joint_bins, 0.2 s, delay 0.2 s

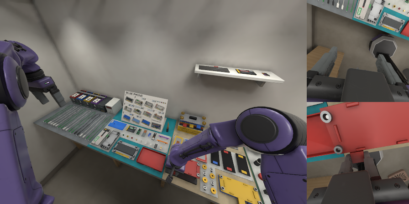R joints 123 -7 30 111 -50 -29 93, 386 -46 80, 1 0 -100, -14 -99 -1, 29. L joints 154 6 -53 78 48 -98 -24, 416 569 468, 0 0 -100, 0 -100 0, 94. Torso joints 788. Base. Camera 135 19 764, 78 17 -60, 21 -98 0

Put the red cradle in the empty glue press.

125 125 126 126 126 131 128 54 128 128 128 128 128 128 128 255 128 128 128 128
